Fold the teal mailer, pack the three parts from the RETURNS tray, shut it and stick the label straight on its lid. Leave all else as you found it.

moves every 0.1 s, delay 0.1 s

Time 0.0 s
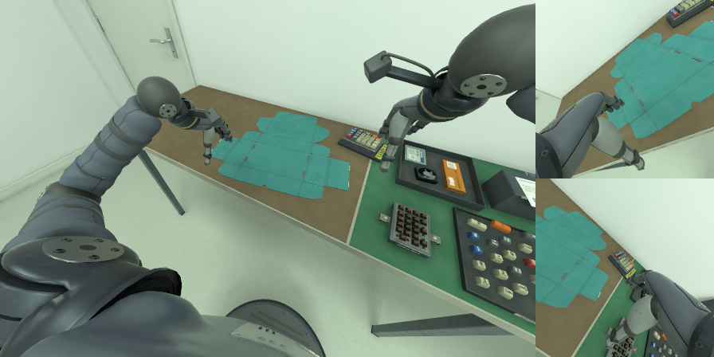C548 R564560327500600500538500593096t515488623i521606624m504606625r487607622l472604602e620531261 L463586357500600500462500407096t515512623i521394624m504394625r487393622l472396602e392581306 E523548

hold
R500498500 L500498500
R500494500e500494500 L500493500e500494500
R500487500e500487500 L500487500e500487499
R500481499e500480500 L500481499e499480499
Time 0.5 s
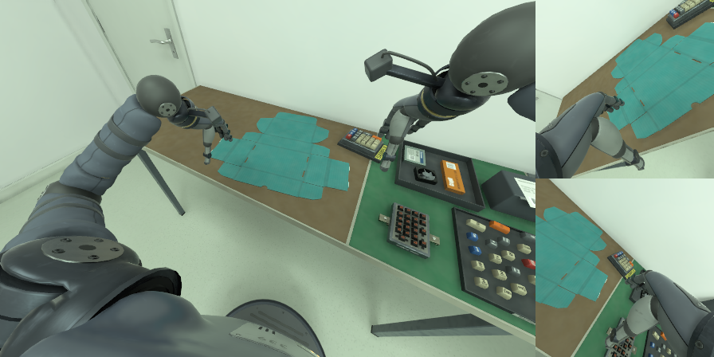C548 R564560327500600500538500593096t515488623i521606624m504606625r487607622l472604602e620532261 L463585357500600500462500407096t515512623i521394624m504394625r487393622l472396602e393582306 E523548

R500476499e500478500 L500477499e500478501
R500473500e499476500 L500473500e502477503
R500474500e499477500 L500474500e502477503
R500479500e500479500 L500479500e500479501
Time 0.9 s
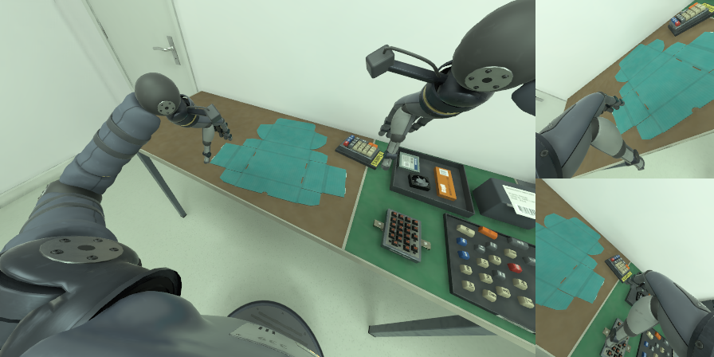C548 R564558327500600500538500592096t515488623i521606624m504606625r487607622l472604602e620532261 L463584357500600500462500407096t515512623i521394624m504394625r487393622l472396602e393582307 E523548

R500482500e500482500 L500482500e500481499
R500481500e500481500 L500481500e500480499
R500480500e500479500 L500479500e500479500
R500479500e500479500 L500479500e500479500
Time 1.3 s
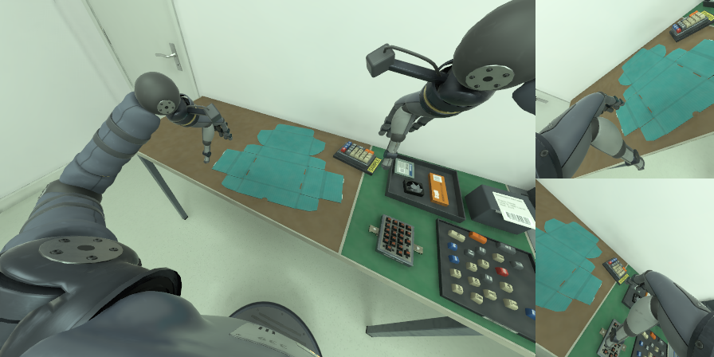C548 R564558327500600500538500593096t515488623i521606624m504606625r487607622l472604602e620531261 L463584357500600500462500407096t515512623i521394624m504394625r487393622l472396602e393581307 E523548

R500479500e500479500 L500479500e500479500
R500480500e500480500 L500480500e500480500
R500481499e500481500 L500481500e500481500
R500481499e500481500 L500481500e500481500
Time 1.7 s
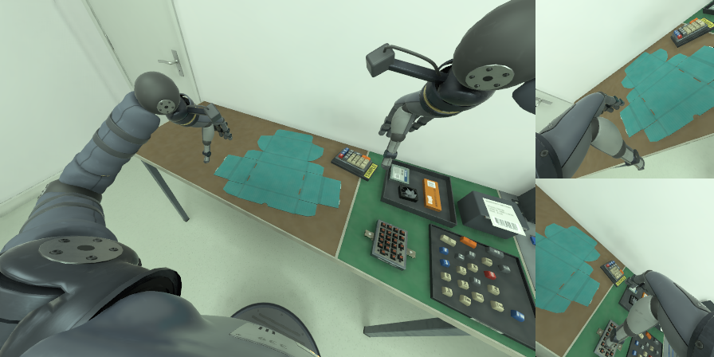C548 R564558327500600500538500593096t515488623i521606624m504606625r487607622l472604602e620530261 L463584358500600500462500407096t515512623i521394624m504394625r487393622l472396602e393580307 E523548

R500481500e500481500 L500481500e500481499
R500480500e500480500 L500480499e500480499
R500482500e501480500 L501482499e499480498
R500487500e501483500 L501487500e498483497
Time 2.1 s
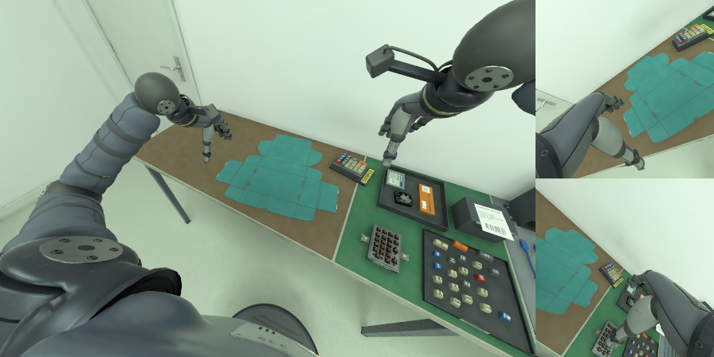C548 R564559327500600500538500593096t515488623i521606624m504606625r487607622l472604602e620532261 L463584357500600500462500407096t515512623i521394624m504394625r487393622l472396602e393582307 E523548

R500494500 L500493500
hold
L500500500
hold
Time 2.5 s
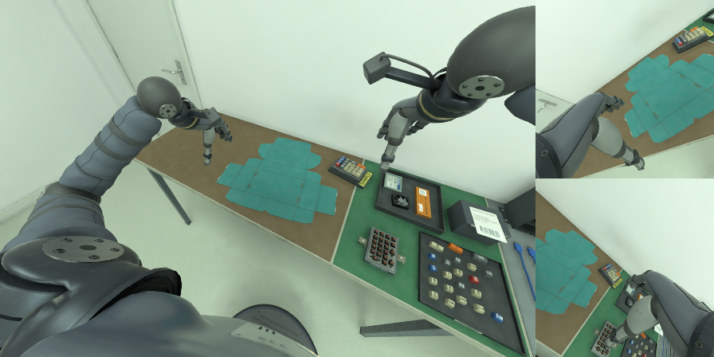C548 R564560327500600500538500592096t515488623i521606624m504606625r487607622l472604602e620531261 L463586357500600500462500407096t515512623i521394624m504394625r487393622l472396602e392581306 E523548

hold
hold
E488502
E462506
E428511
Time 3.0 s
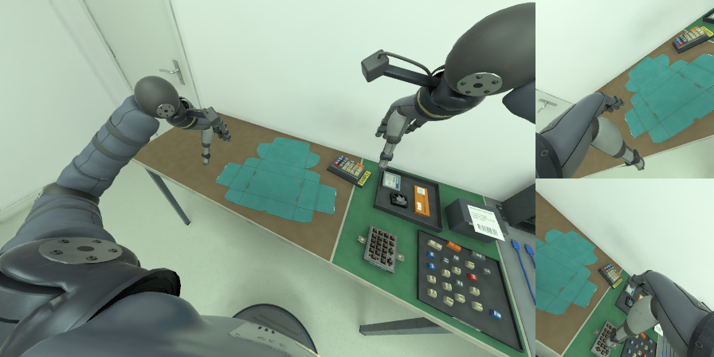C548 R561560329500600500536500593096t515488623i521606624m504606625r487607622l472604602e620531264 L460585357500600500464500407096t515512623i521394624m504394625r487393622l472396602e391581304 E522548

E399515
E385517
E391517
E416513
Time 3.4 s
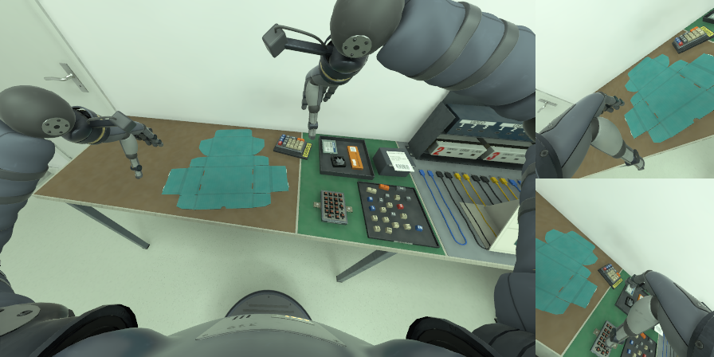C551 R518559345500600500496500600096t515488623i521606624m504606625r487607622l472604602e597530308 L414584331500600500504500400096t515512623i521394624m504394625r487393622l472396602e371580255 E498552

hold
hold
hold
hold
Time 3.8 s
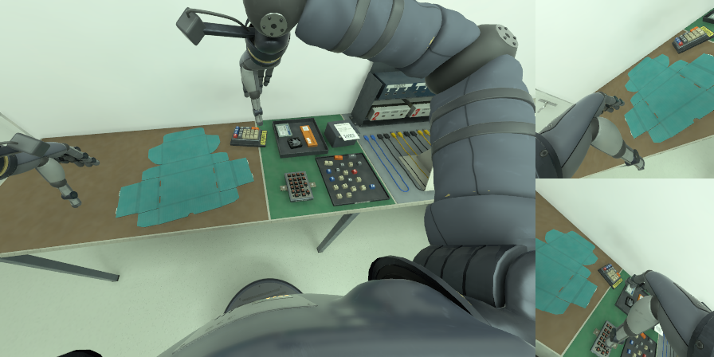C553 R492558347500600500474500597096t515488623i521606624m504606625r487607622l472604602e577529328 L394584309500600500526500403096t515512623i521394624m504394625r487393622l472396602e369579226 E485554

hold
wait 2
B498500502
B490500509
R501499499 B478500521
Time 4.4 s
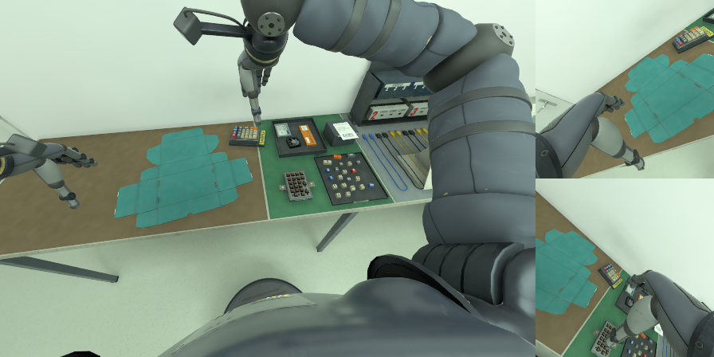C553 R492558347500600500473500596096t515488623i521606624m504606625r487607622l472604602e577529328 L394584309500600500527500404096t515512623i521394624m504394625r487393622l472396602e369579225 E485554

R500498496 L500498496 B465499534
B454498546
R499497494 L499498494 B445497554
B439497558
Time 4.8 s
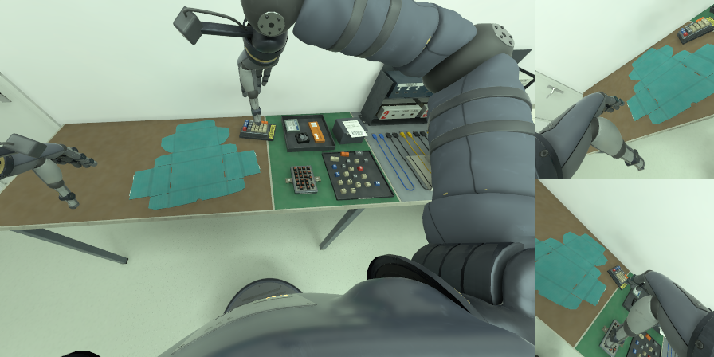C553 R491558346500600500473500596096t515488623i521606624m504606625r487607622l472604602e577529328 L394584309500600500527500404096t515512623i521394624m504394625r487393622l472396602e369579225 E485554

B436497559
R502500500 L502499499 B436497560
B439497558
B445497553
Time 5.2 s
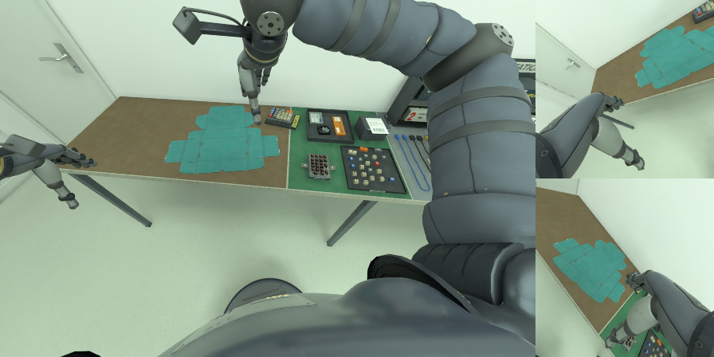C553 R491558347500600500473500596096t515488623i521606624m504606625r487607622l472604602e577529329 L393584309500600500527500404096t515512623i521394624m504394625r487393622l472396602e369579225 E485554

B453498544
R501501503 B464498533
L502500504 B476499521
B490499509
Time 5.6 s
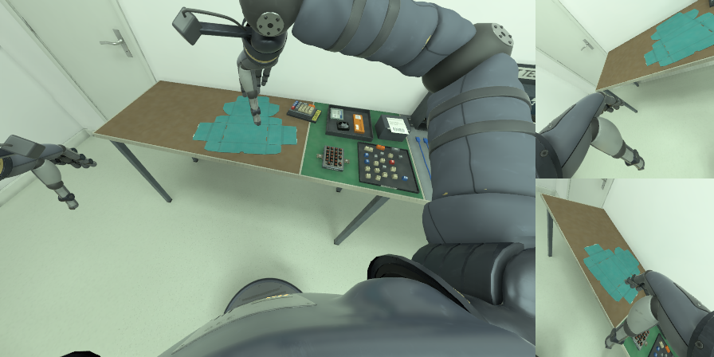C553 R491558347500600500473500596096t515488623i521606624m504606625r487607622l472604602e577529330 L393583309500600501527500404096t515512623i521394624m504394625r487393622l472396602e369579226 E485554

R501502504 L501501505 B502499505
L500502505 B513500511
B522500523
B532500533
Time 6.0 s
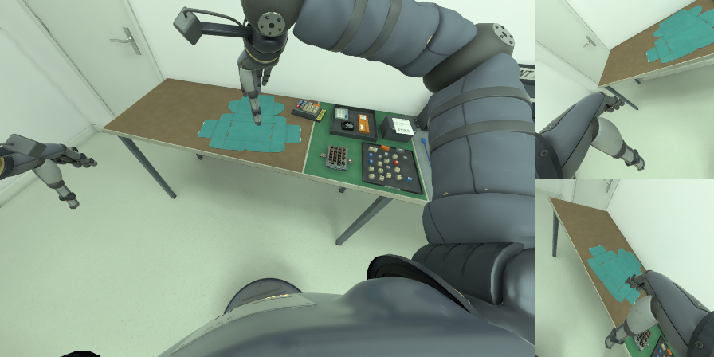C553 R491558347500600500474500596096t515488623i521606624m504606625r487607622l472604602e576529329 L394583309500600500527500404096t515512623i521394624m504394625r487393622l472396602e368579226 E485554

R497500501 L497501500 B540501541
B548502550
B555503556
B561503559
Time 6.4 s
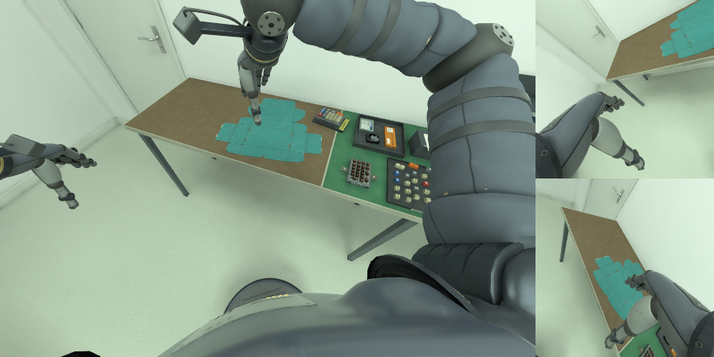C553 R491558347500600500473500596096t515488623i521606624m504606625r487607622l472604602e576529329 L393583309500600500527500404096t515512623i521394624m504394625r487393622l472396602e368579226 E485554

B565504563
B568504567
R498500500 B570505569
L498500499 B571505569
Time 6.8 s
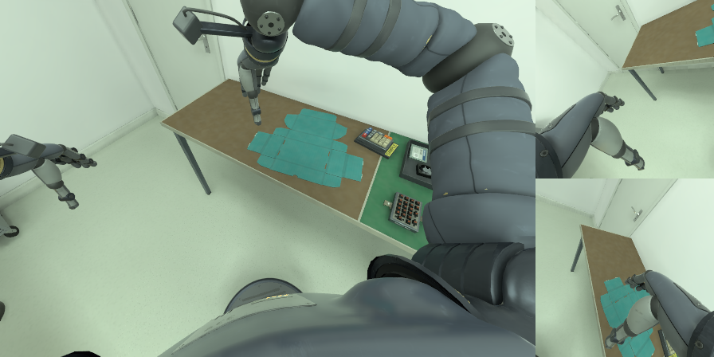C553 R491558347500600500473500596096t515488623i521606624m504606625r487607622l472604602e576529329 L393583309500600500527500404096t515512623i521394624m504394625r487393622l472396602e368579225 E485554

B571505568
B569504564
B565504561
B560504558
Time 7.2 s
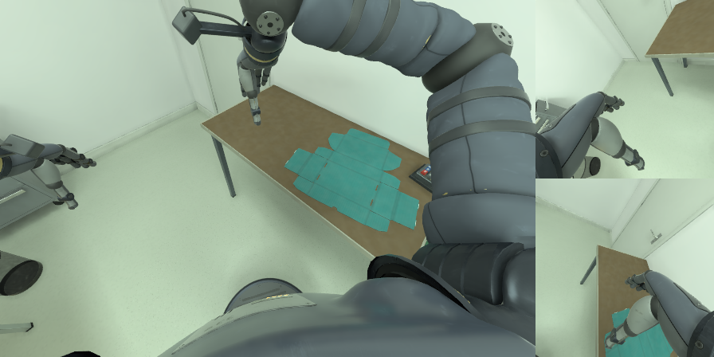C553 R491558347500600500473500596096t515488623i521606624m504606625r487607622l472604602e577529328 L393583309500600500527500404096t515512623i521394624m504394625r487393622l472396602e369579224 E485554

B554503553
B547503544
R501499498 L501499499 B539502536
L502499499 B531502528
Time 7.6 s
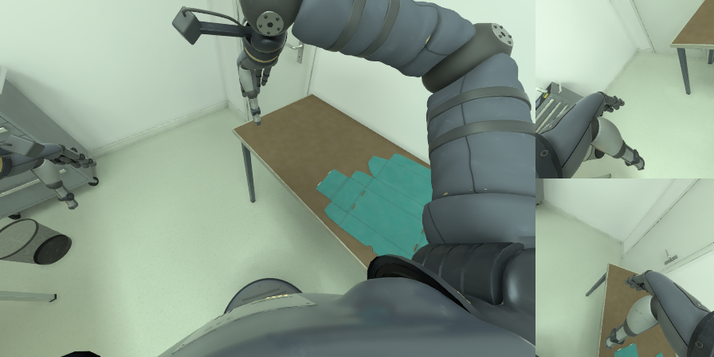C553 R491558346500600500473500596096t515488623i521606624m504606625r487607622l472604602e577529328 L393584308500600500527500404096t515512623i521394624m504394625r487393622l472396602e369579224 E485554

B522501519
R502499497 B512501511
R503499497 L502499498 B504501501
R503498497 B500501494
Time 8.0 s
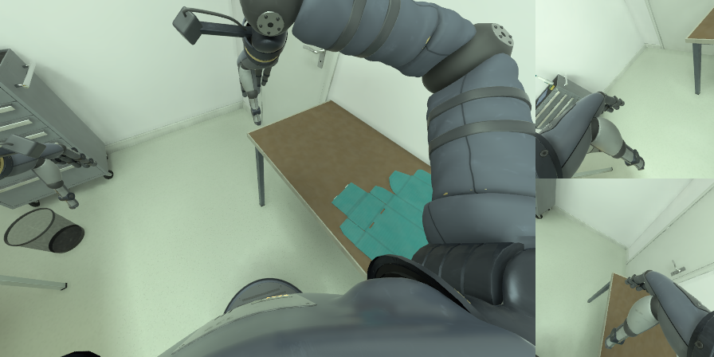C553 R491558346500600500473500596096t515488623i521606624m504606625r487607622l472604602e577529328 L394584309500600500527500404096t515512623i521394624m504394625r487393622l472396602e369579224 E485554

B499501487
B499501479
L500500502 B499501470
B499501461
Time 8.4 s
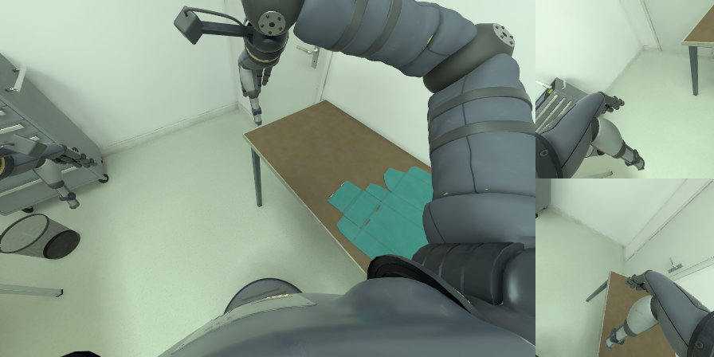C553 R492558347500600500473500596096t515488623i521606624m504606625r487607622l472604602e577529329 L394583309500600500527500404096t515512623i521394624m504394625r487393622l472396602e369579226 E485554

R502500500 B499501454
L502499500 B499501447
B499501440
B499501435
